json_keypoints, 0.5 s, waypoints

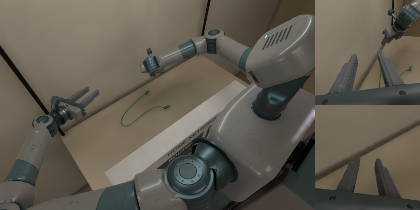R 727 -227 167, 47 -46 -75, -67 -74 3, 34. L 677 198 336, 38 -90 -23, -92 -40 5, 46. Base. Camera 24 392 997, 46 -43 -78, -68 -73 0
{"right": {"points": [670.8, -171.8, 257.5, 745.6, -207.3, 166.6, 709.3, -247.1, 168.3]}, "left": {"points": [632.0, 305.8, 363.9, 647.2, 185.1, 338.0, 707.3, 211.1, 334.9]}, "base": [0.0, 0.0, 0.000]}

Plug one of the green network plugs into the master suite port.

{"right": {"points": [695.4, -78.2, 117.9, 755.6, -148.8, 37.1, 706.3, -170.4, 37.2]}, "left": {"points": [631.8, 306.0, 364.2, 647.0, 185.3, 338.3, 707.1, 211.2, 335.2]}}
